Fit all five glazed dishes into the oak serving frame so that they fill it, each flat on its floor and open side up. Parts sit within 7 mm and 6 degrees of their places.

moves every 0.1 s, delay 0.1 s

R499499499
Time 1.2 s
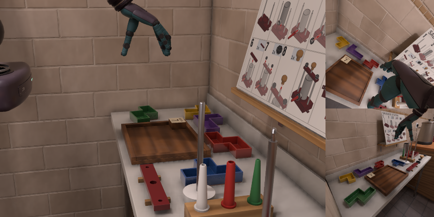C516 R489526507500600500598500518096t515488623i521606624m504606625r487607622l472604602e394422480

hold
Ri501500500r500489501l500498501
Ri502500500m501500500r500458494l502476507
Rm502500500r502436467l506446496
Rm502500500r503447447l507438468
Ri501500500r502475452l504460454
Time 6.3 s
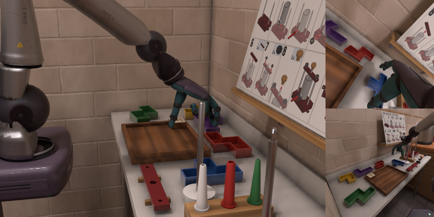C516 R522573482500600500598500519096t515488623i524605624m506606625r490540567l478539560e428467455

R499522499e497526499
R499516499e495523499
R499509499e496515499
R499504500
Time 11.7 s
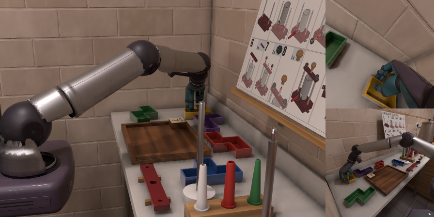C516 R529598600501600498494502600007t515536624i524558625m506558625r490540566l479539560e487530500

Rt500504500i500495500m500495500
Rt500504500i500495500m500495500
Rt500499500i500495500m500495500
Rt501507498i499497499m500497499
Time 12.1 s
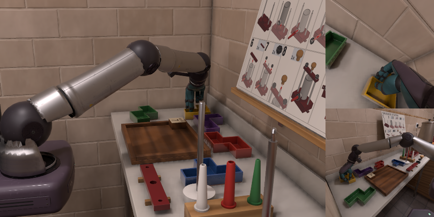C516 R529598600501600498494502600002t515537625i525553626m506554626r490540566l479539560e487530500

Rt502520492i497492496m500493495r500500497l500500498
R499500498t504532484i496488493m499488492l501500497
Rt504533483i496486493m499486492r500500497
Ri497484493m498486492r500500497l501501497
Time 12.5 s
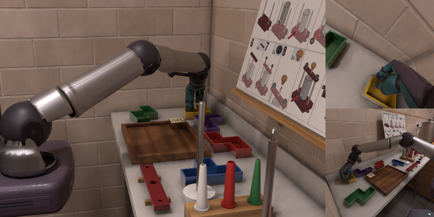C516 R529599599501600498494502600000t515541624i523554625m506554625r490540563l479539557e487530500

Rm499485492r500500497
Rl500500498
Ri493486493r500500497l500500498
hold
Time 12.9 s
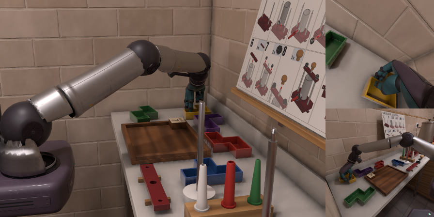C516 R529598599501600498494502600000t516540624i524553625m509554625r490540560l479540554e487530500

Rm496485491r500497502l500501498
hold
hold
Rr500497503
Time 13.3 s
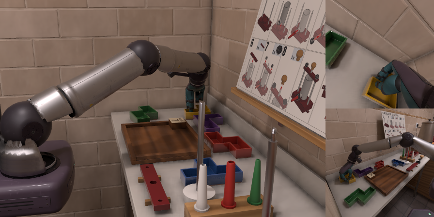C516 R529598599501600498494502600000t514541624i521553625m505554625r490537562l479541553e487530500

hold
Rr500497503
hold
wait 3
R499495499
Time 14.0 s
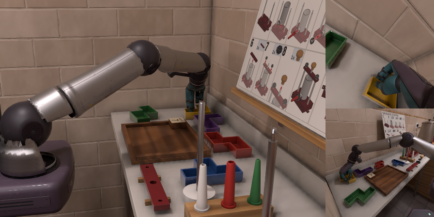C516 R529598599501600498494502600000t514541624i521553625m505554625r490533565l479541553e487530500

R499490499
R499483499
R499478499
R499476499
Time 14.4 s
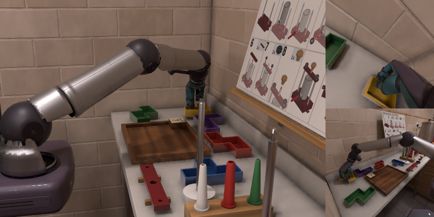C516 R529594599501600498494502600000t514541624i521554625m505553625r490533565l479541553e486528500

R499476499
R499480499
R499486499
R499492498
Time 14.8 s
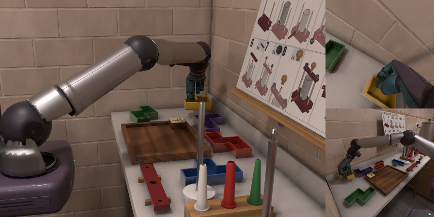C516 R529588600501600498494502600000t514541624i521554625m505553625r490533565l479541553e485526500

hold
hold
hold
hold
R498493498500507500500
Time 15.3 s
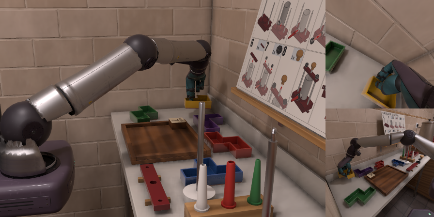C516 R529587599500600498494502600000t514541624i521554625m505553625r490533565l479541553e485526500

R496488496500514500500
R492483490500524499500
R487482483500531499500
R482484477501537499500
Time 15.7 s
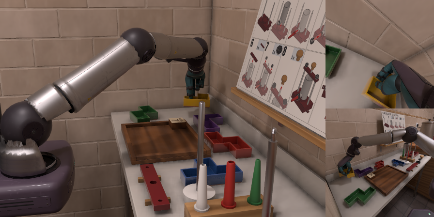C516 R528584598500600497512503599000t514541624i521554625m505553625r490533565l479541553e480514496

R479488473501540499500
R478492471500542499500
R478494470500542499500
R478495470500542499500
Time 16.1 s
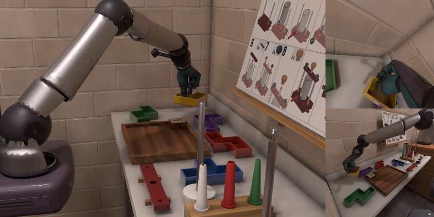C516 R520580588499600498561502579000t514541624i521554625m505553625r490533565l479541553e460497495

R478496469500543499500
R478497470499543499500
R478498470499543499500
R478498471498543499500
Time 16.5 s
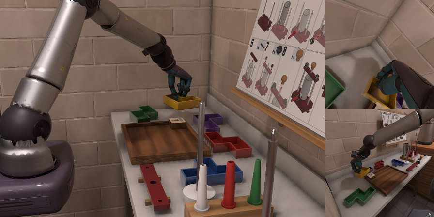C516 R512580578499600499592502539000t514541624i521554625m505553625r490533565l479541553e440491500

R478499471498543499500
R477500471498543499500
R477501470498543499500e478506513
R476502471498543499500
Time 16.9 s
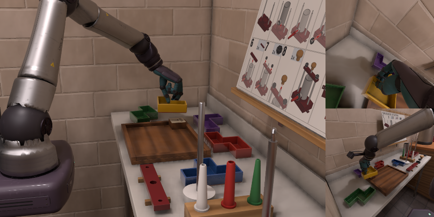C516 R506580569499600499600501495000t514541624i521554625m505553625r490533565l479541553e429492504

R476503471498543500500
R476504471498542500500
R477505471498542501500
R477507472498543501500
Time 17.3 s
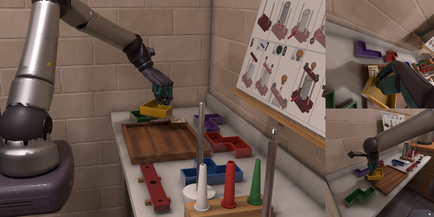C516 R498581559499600499585501447000t514541624i521554625m505553625r490533565l479541553e424494507

R477510473498543501500
R479514475498541501500
R482516479498537502500
R487516485498530502500
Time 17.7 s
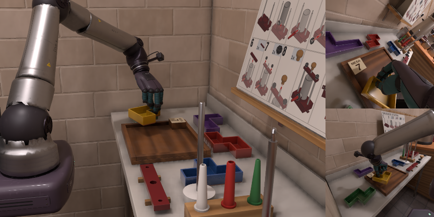C516 R492585550498600500549501413000t514541624i521554625m505553625r490533565l479541553e425497511

R492514491498523502500
R496509496499514501500
R498504498
hold
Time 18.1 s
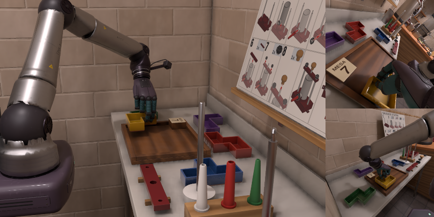C516 R489590547497600499525500403000t514541624i521554625m505553625r490533565l479541553e427501515

R499499499500500501500
R499499499
hold
R499500499
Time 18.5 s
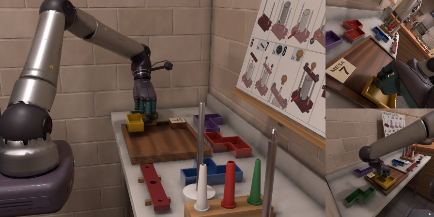C516 R489590547496600499525500403000t514541624i521554625m505553625r490533565l479541553e427501515

R499502499499499499500
R499504499
R499505499
R499506499500499500500
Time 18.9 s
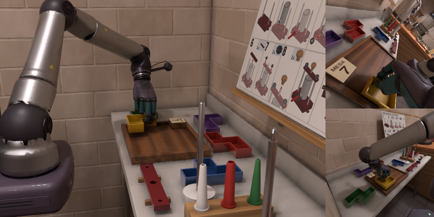C516 R489591547497600498525499403000t514541624i521554625m505553625r490533565l479541553e427502516

R499506499
R499506498
R500506498
R500505499
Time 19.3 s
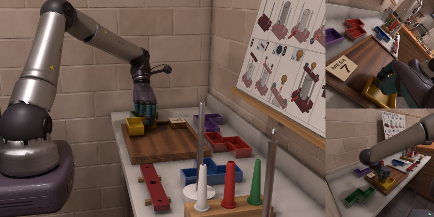C516 R489594547497600498526499403000t514541624i521554625m505553625r490533565l479541553e427502516

hold
hold
R499499499
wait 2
Rt503519492i499491496m500491495
R499498499t500503499i500498499m500498499
Rt500498500i500502500m500502500
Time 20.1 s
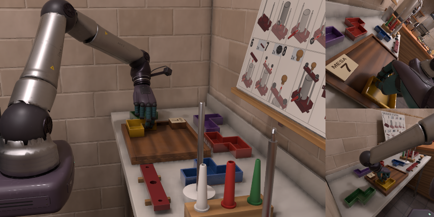C516 R489595547497600498526499403000t514540624i521555625m505554625r490533565l479541553e427503517

R499497499t500496500i500504500m500504500
Rt500493500i500507500m500507500r500501500l500500501
R500497499t501492500i501507500m501507500r500503499l500499504
R500496499t501495500i502504500r500504498
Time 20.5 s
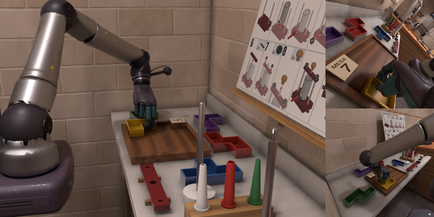C516 R489594547497600498526499403012t514534624i521561625m505560625r490534565l479540554e427503517

R500494499i502501500m501502500
R499490498i502500500r500502500l500500502
R499487498r500502500l500500502
R499486498
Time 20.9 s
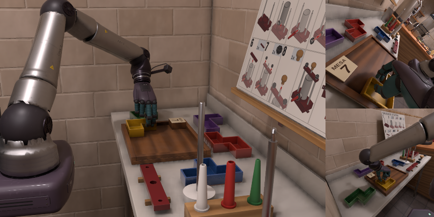C516 R489592547497600498526499403016t515531624i523562625m506562625r490538564l479540557e427502515

R499488499r500501501l500500502
R499492499r500501501
hold
Rr500501501
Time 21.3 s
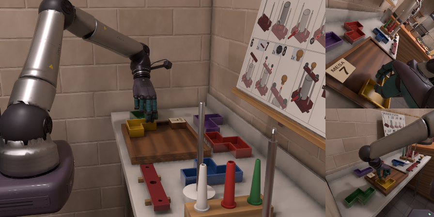C516 R489589547497600498526499403016t515531624i524562625m506562625r490539565l478540559e426501514

hold
hold
R500493501501495500500
R500486504502488500500
R501482513503478501500
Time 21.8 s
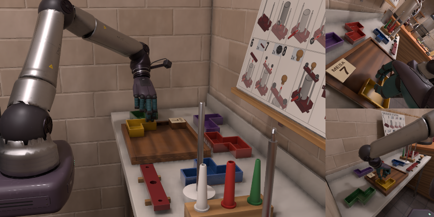C516 R489587547497600498531500405016t515531624i524562625m506562625r490540566l478540559e426499513

R502483522504470501500
R503487533505463502500
R504493539506459503500
R505498543506456504500
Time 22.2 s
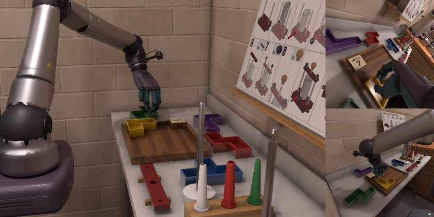C516 R490582558494600502566506425016t515531624i524562625m506562625r490540566l478540559e424496509

R506502544506456504500
R506504545505456505500
R506506545504456505500
R506508545503455506500
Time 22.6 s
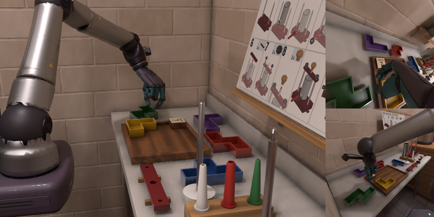C516 R492584573486599502594514469016t515531624i524562625m506562625r490540566l478540559e428495508

R506509544503456506500
R506510542502457506500
R505511539502461506500
R504511528501470505500
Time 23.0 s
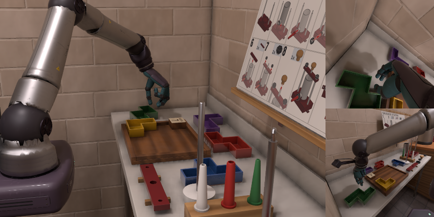C516 R493587588480598494596521519016t515531624i524562625m506562625r490540566l478540559e438499510

R502509517501480503500
R501505507501489502500
R500502502
hold
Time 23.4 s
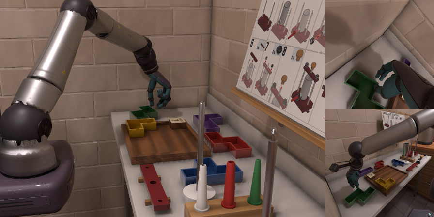C516 R494590593478597491590524537016t515531624i524562625m506562625r490540566l478540559e443501511

hold
hold
R500505499
R499511499
R499518499
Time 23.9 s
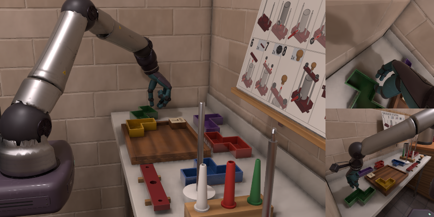C516 R494591593478597491590524537016t515531624i524562625m506562625r490540566l478540559e443502512

R499520499
R499517499
R499512499
R499506499
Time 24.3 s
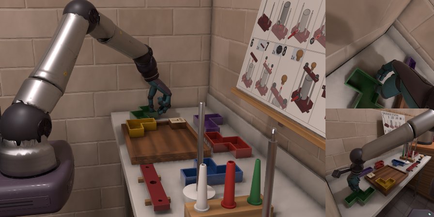C516 R494598593477597491590524537016t515531624i524562625m506562625r490540566l478540559e443503513

hold
hold
hold
Rt500503500i500496500m500496500
hold
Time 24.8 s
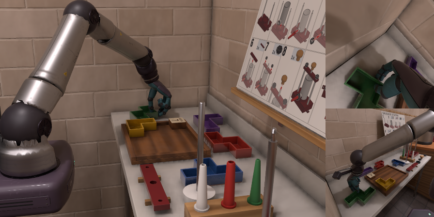C516 R494598593478597491590524537013t515533624i524561625m506561625r490540566l478540559e443504514

Ri500496500m500496500
Rt500503500i500496500m500496500
Ri500496500m500496500
Rt500503500i500496500m500496500
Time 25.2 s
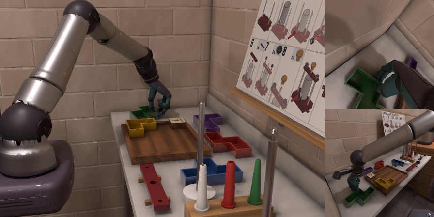C516 R494598593478597491590524537006t515536624i524557625m506557625r490540566l478540559e443504514

Rt500503501i500495500m500495500
Ri500495500m500501500
Rt500499500i500499500m500500499
Rt501512495i498495497m500495497r500501499l501500499
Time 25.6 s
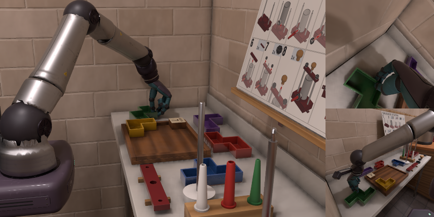C516 R494598593478597491590524537003t515536625i524554626m506555625r490540566l478540559e443504514

Rt503525488i497489494m499488494r500500497l501500497
Rt504532484i496485492m499485492
Rt504530485r500500497
R500498499r500500497l500500498
